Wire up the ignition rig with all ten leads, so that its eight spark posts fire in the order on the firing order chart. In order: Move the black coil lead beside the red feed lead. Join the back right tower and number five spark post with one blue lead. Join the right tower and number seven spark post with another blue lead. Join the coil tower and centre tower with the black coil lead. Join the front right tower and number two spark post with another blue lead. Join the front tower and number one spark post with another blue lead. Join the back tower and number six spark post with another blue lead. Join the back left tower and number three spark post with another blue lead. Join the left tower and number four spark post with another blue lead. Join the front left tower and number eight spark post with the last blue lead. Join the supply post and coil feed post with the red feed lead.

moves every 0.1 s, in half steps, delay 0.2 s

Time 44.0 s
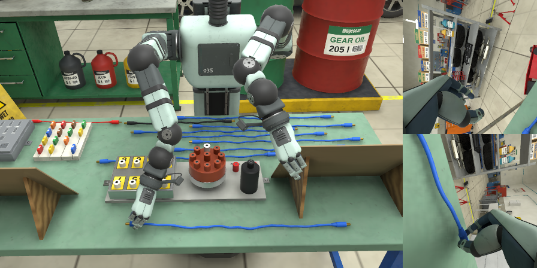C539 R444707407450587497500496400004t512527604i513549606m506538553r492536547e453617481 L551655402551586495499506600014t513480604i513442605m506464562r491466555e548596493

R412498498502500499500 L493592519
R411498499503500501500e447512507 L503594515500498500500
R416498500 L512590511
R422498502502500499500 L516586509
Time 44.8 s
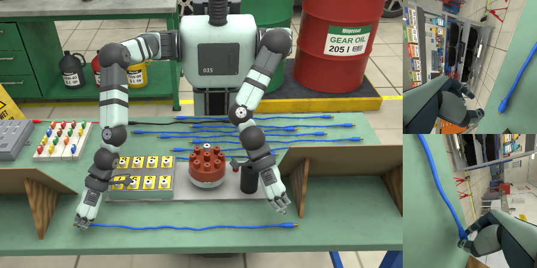C539 R407707406451587500500500400004t512527604i513549606m506538553r492536547e431618485 L550695408551586495499506600014t513480604i513442605m506464562r491466555e548612484

L504500502
hold
hold
R501498502
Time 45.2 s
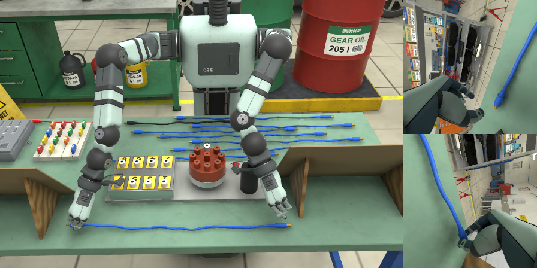C539 R404707407450587500501500400004t512527604i513549606m506538553r492536547e431618485 L550697408551586495499506600014t513480604i513442605m506464562r491466555e548613484

hold
L504500502
hold
hold
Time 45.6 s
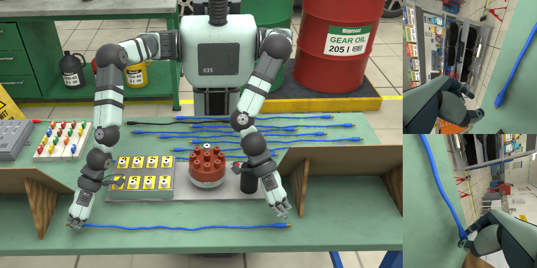C539 R404707406450587500501500400004t512527604i513549606m506538553r492536547e431618485 L550697408551586495499506600014t513480604i513442605m506464562r491466555e548613484

hold
L502510503
L502522503
L501532502e505532489
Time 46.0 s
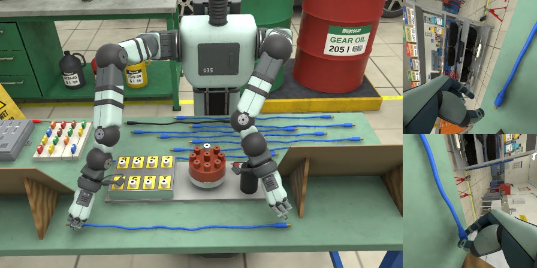C539 R404707406450587500501500400004t512527604i513549606m506538553r492536547e431618485 L551698408551586495499506600014t513480604i513442605m506464562r491466555e548613484

L501536502498502501500e504534488
L502540503
L499536503
L499528503
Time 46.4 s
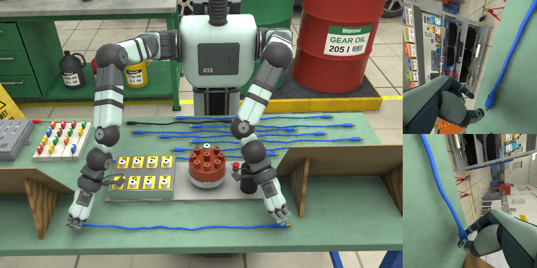C539 R404707406450587500501500400004t512527604i513549606m506538553r492536547e431618485 L551706408550586494500507600014t513480604i513442605m506464562r491466555e549619481

L502520503
L502514503
L502510503
L501506502
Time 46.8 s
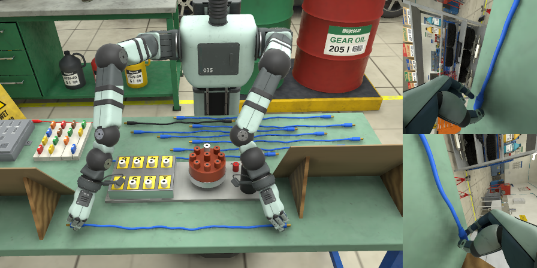C539 R404707406450587500501500400004t512527604i513549606m506538553r492536547e431618485 L550711408550586494500507600014t513480604i513442605m506464562r491466555e548623481

Rt501512497
L502500503
hold
Lt501496500i500504500
